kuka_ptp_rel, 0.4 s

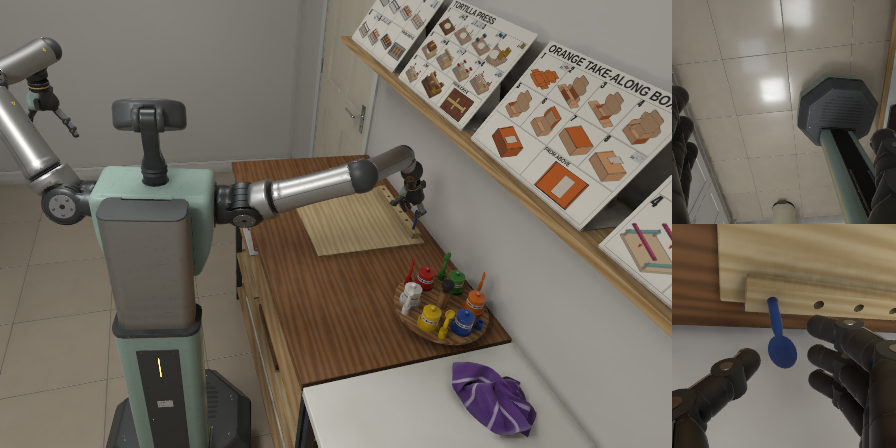R joints 23 116 -46 71 -50 19 44, 335 -869 137, 31 -32 -90, 87 47 13, 34, tips 0 -27 145, 23 25 147, 0 25 146, -23 25 146. L joints -18 147 21 88 -84 53 -159, 490 412 319, 0 0 -100, 0 -100 0, 126, tips 0 76 145, 23 -74 147, 0 -74 147, -23 -74 147. Torso joints 684. Base. Camera -1092 -252 1104, 80 -18 -58, -14 -98 12

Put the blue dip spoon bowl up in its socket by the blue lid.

R: PTP_REL {A1 -0.37, A2 -0.78, A3 -0.14, A4 -0.80, A5 0.46, A6 -0.08, A7 -0.27}
R: GRIP(34.1)
L: PTP_REL {A1 -0.07, A2 0.12, A3 0.08, A4 -0.04, A5 -0.01, A6 0.05, A7 0.07}
